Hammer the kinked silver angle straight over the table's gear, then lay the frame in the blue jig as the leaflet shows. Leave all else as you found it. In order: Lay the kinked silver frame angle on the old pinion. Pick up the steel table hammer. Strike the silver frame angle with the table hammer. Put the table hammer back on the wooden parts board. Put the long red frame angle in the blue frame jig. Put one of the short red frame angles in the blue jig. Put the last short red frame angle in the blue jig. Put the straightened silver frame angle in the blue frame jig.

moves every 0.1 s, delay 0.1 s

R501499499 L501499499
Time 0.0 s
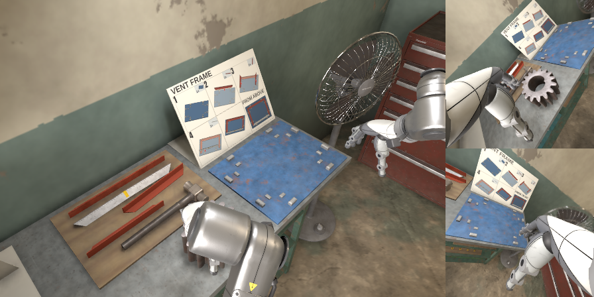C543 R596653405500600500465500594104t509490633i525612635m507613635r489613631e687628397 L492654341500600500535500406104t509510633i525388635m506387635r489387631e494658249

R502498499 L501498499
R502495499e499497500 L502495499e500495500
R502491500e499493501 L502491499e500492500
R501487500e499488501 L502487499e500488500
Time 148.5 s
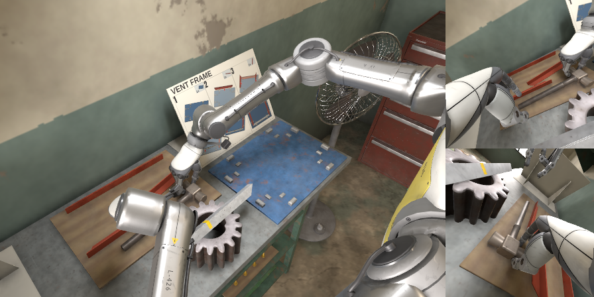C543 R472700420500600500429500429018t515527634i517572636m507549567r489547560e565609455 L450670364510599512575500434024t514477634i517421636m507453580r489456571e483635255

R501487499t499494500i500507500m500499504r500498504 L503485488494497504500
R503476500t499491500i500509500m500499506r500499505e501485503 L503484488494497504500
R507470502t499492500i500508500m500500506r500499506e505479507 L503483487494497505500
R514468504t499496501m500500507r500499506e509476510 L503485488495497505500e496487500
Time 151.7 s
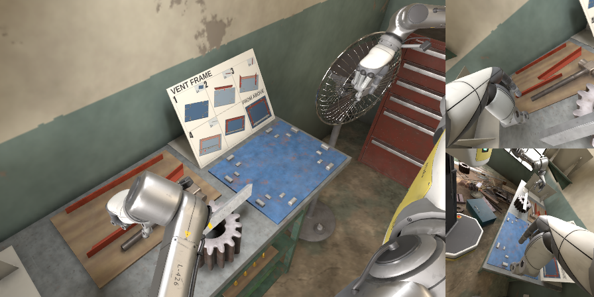C543 R615643467500600500418500443031t513518634i516583636m507547580r489544571e710580445 L451661356500600501579500439024t514477634i517421636m507453580r489456571e481626252

hold
R500499499 L501499498
L500500497
hold
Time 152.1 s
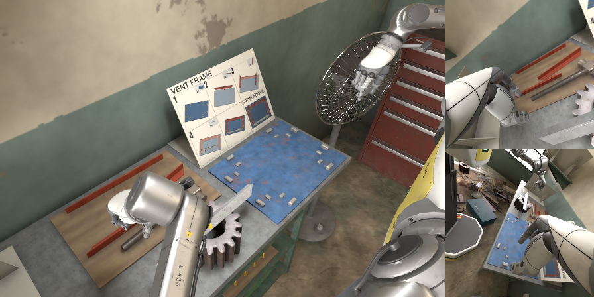C543 R615643467500600500418500443031t513518634i516583636m507547580r489544571e710580445 L451661356500600501579501439024t514477634i517421636m507453580r489456571e481626252

hold
hold
B500500499
B502498490
B504495474
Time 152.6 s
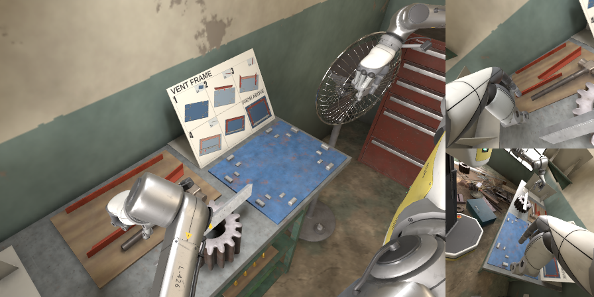C543 R615643467500600500418500443031t513518634i516583636m507547580r489544571e710580445 L451661355500600501579501439024t514477634i517421636m507453580r489456571e481626252

L501499501 B507492457
L502498502499500500500 B509489444
B511487436
B511486431
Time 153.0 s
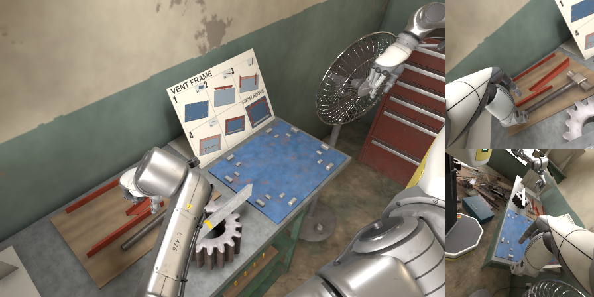C543 R630643470500600500412500453031t513518634i516583636m507547580r489544571e722580438 L455661378500600501572500431024t514477634i517421636m507453580r489456571e473626272

B511486432
L501499498 B510488438
B508490449
B505493464
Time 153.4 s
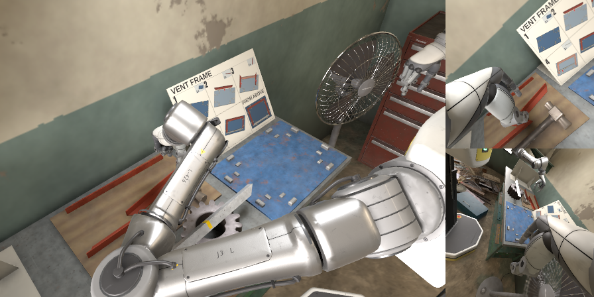C543 R658643473500600500404500471031t513518634i516583636m507547580r489544571e742580423 L468660416500600500557500418024t514477634i517421636m507453580r489456571e465626308

B503496481
hold
hold
R499499498
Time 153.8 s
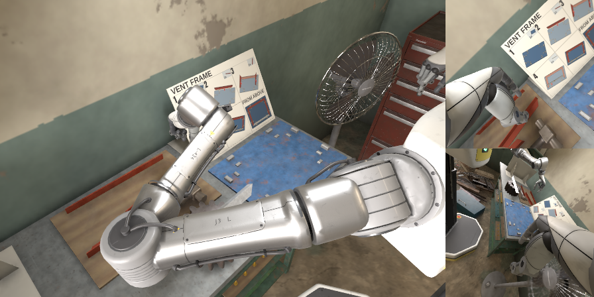C543 R668643472500600500403500478031t513518634i516583636m507547580r489544571e748580416 L474660428500600500551500414024t514477634i517421636m507453580r489456571e464626321

hold
hold
hold
hold
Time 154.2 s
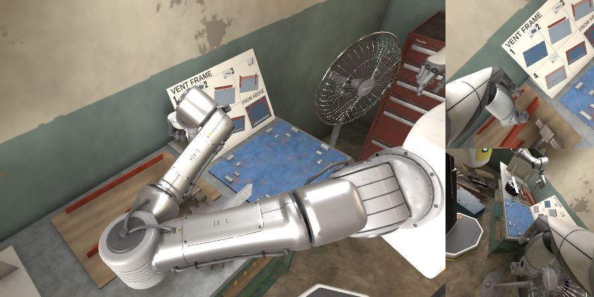C543 R667643472500600500403500477031t513518634i516583636m507547580r489544571e748580417 L474661428500600500552500414024t514477634i517421636m507453580r489456571e464626321

hold
Le499496501
Le497485500
Le495473499
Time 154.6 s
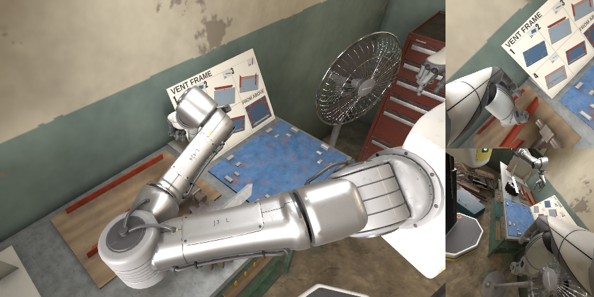C543 R667643472500600500403500477031t513518634i516583636m507547580r489544571e748580417 L474661428500600500552500414024t514477634i517421636m507453580r489456571e463623320

Le495469499
Le496471500
hold
hold
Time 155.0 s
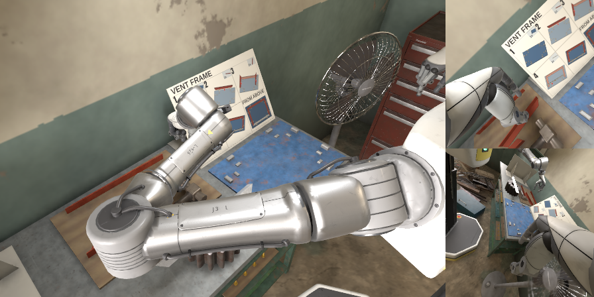C543 R667643472500600500403500477031t513518634i516583636m507547580r489544571e748580417 L474661428500600500552500414024t514477634i517421636m507453580r489456571e462614320

hold
hold
Lt499504501i500495501m500500504
Lt498514502i502485502m499496522
Lt496524501i506474501m497472546
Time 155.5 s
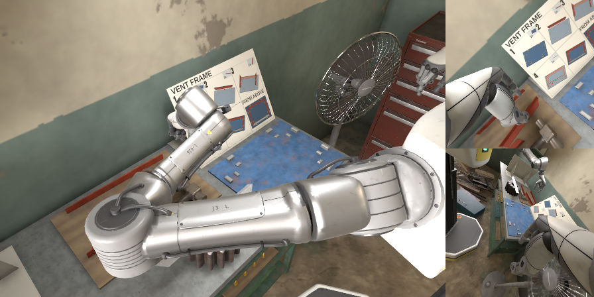C543 R667643472500600500403500477031t513518634i516583636m507547580r489544571e748580417 L474661428500600500552500414028t514480634i517418636m507453584r489456571e462613320

Lt496527498i507477499m499450547
Lt497519497i507484497m501442527
Lm503466506
Lm502483500
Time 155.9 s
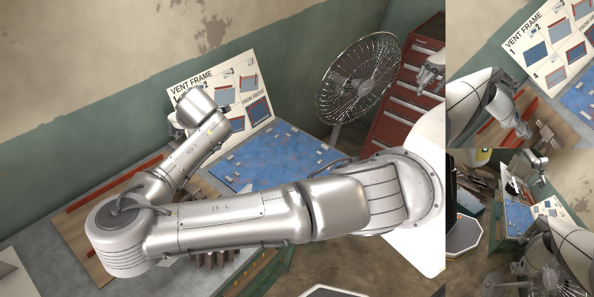C543 R667643472500600500403500477031t513518634i516583636m507547580r489544571e748580417 L474661428500600500552500414098t509509633i525392636m506397636r489456571e462613320

hold
L498500499t501496501i500497499m500504501
L488504497502499501500t501492501i500500499m500510500
L476509495503497502500t502490501i500504499m500512500
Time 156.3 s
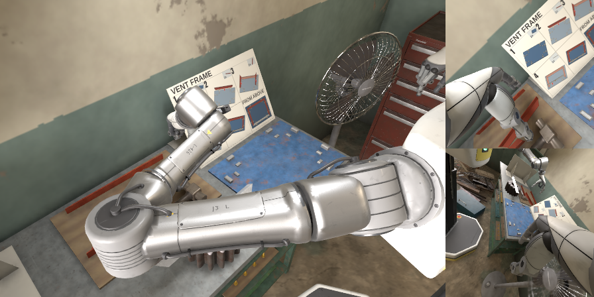C543 R667643472500600500403500477031t513518634i516583636m507547580r489544571e748580417 L472661428499600501552501415096t509506634i525393637m507394636r489456571e462613318

L470512494504496503500t502490500i500506499m500510500
L467513494504496503500t502490500m500510500
L457518493506496504500t502490500i500506499m500510500e503504486
L445522492507494505500t502490500i500508500m500511500
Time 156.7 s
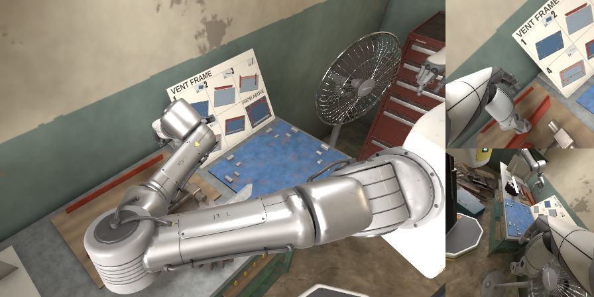C543 R667643472500600500403500477031t513518634i516583636m507547580r489544571e748580417 L460666426496600505556507417075t511494634i525400636m507406635r489456571e463614314

L439525491508493506500t502490500i500510500m500511500
L439525491508493506500t502491500i500510500m500511500
L442525492508494506500t502491500i500510500m500510500
L447524495507494506500t501491500i500510500m500505500
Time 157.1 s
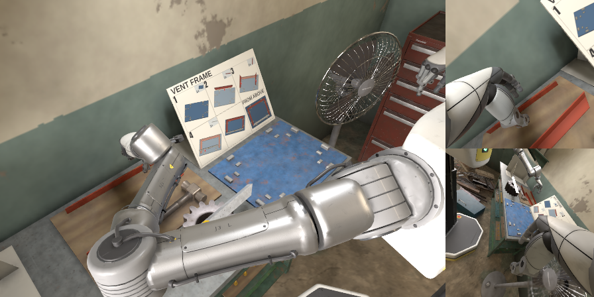C543 R667643472500600500403500477031t513518634i516583636m507547580r489544571e748581417 L434676424488598515562519424049t513482634i525412636m507421636r489456571e464619309

L457523500505495504500t501492500i500511500m500504500
L468521505504497503500t500497500i500505500
L478519510t500497500i500505500
L486517512t500498499m500502499
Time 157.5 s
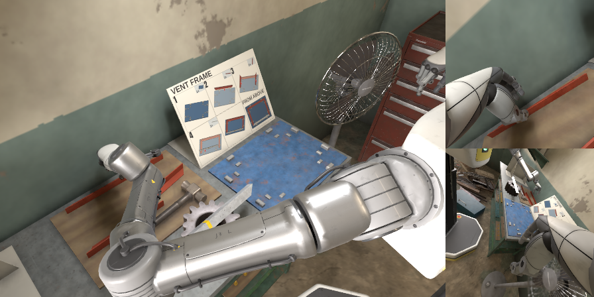C543 R667643472500600500403500477031t513518634i516583636m507547580r489544571e748581417 L416687425482596520565527429033t515474634i525423636m507426636r489456571e466631312

L493510509t501491498i500505499m500505498r500500498
Lt500499500i500501500m500501500r500501500
Lt500502501m500498501r500500501
hold
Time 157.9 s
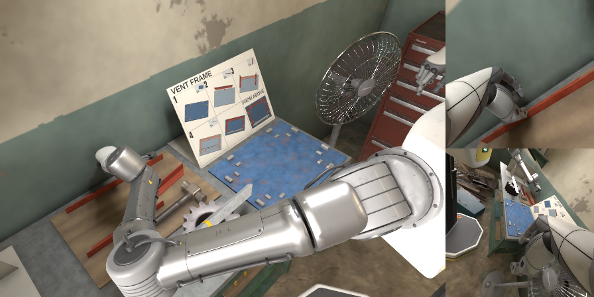C543 R667643472500600500403500477031t513518634i516583636m507547580r489544571e748581417 L414690427482596521565527429026t515469633i525427635m507429635r489457571e467633316

L501499499
hold
L500500500
L500500501
hold
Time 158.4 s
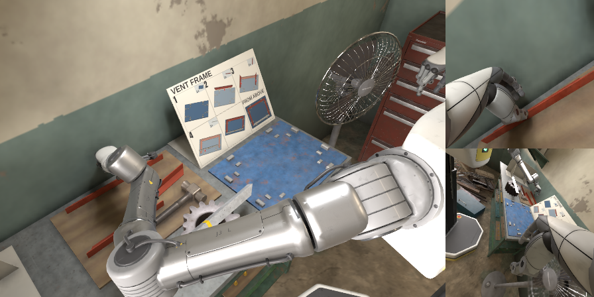C543 R667643472500600500403500477031t513518634i516583636m507547580r489544571e748581417 L414690427482596521565528429029t515472634i525426636m507426635r489456572e467634316

hold
hold
L500506499t501496500i500504500m500504500
L499514499t501495500i500506500m500505500e502508506
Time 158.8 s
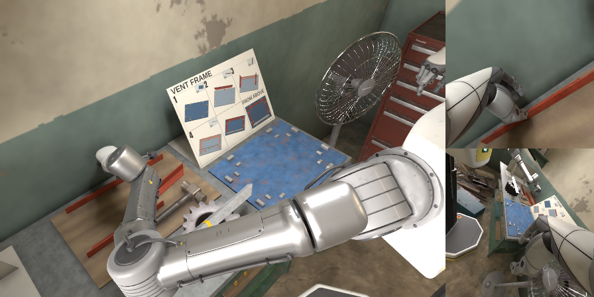C543 R667643472500600500403500477031t513518634i516583636m507547580r489544571e748581417 L414691428482596521565528429028t515471634i525427636m507427635r489456572e467634316

L500519500500499501500t501495500i500506500m500505500e503511507
L500519500t501496500i500506500m500505500e504513506
L500518499500500500500t501496500i500506500m500505500e504514506
L501513499t501496500i500506500m500506500
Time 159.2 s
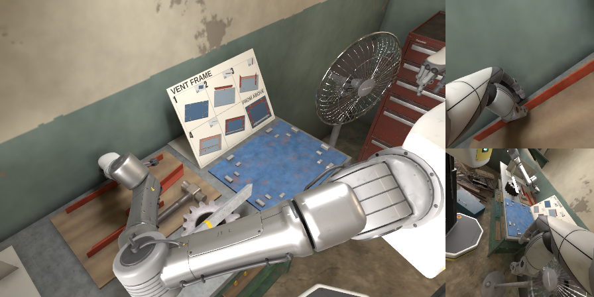C543 R667643472500600500403500477031t513518634i516583636m507547580r489544571e748580417 L414699428481596520565528430016t516466634i525434636m507434636r489456572e468638318

L501506498t501496500i500506500m500506500
Lt501496500i500506499m500506499
Lt501496500i500506499m500506499
Lt501496500m500505500
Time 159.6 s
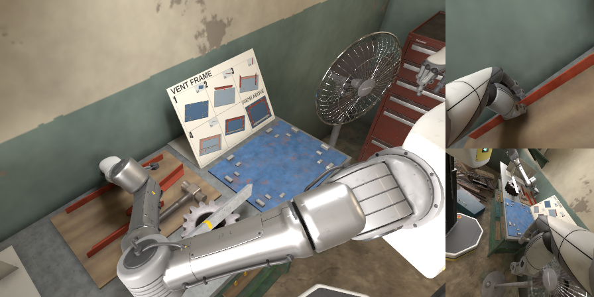C543 R667643472500600500403500477031t513518634i516583636m507547580r489544571e748580417 L414701428481596520565528429003t517460634i526442635m507441635r489456572e469641318

Lt501496500i500500499m500499500
Lt501493498i499503499m499503498r500500499
Lt501485494i498508497m499507496r500500497
Lt502479491i497512495m499511494r500500497
Lt502480491r500500497
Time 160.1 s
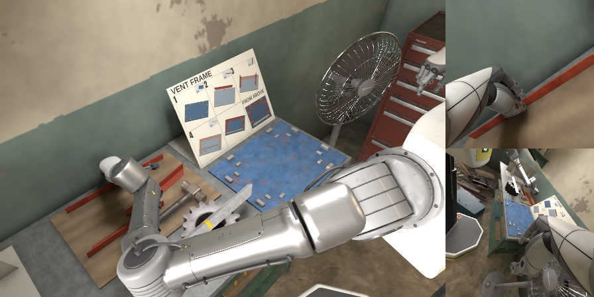C543 R667643472500600500403500477031t513518634i516583636m507547580r489544571e748580417 L414701428481596520565528429000t517458634i526442635m507442635r489456570e469641318

Lt502480492i497512496m499511495r500500497
Lt502480492r500500497
Lt501480492r500500497
Lt502479491r500499497
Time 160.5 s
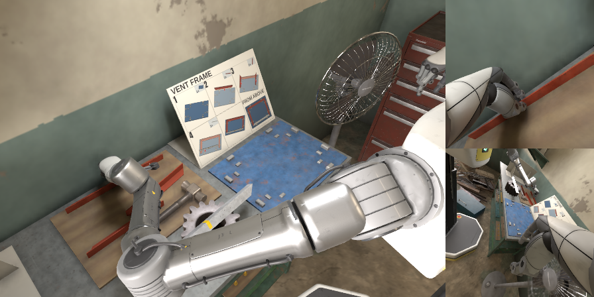C543 R667643472500600500403500477031t513518634i516583636m507547580r489544571e748580417 L414701428481596520565528429000t517458634i525444636m506443635r489456566e469641318

Lt501479491r500499497
Lt501479491r500499497
Lt501479491
L500498499t501479492r500499498
L500491499t501479492
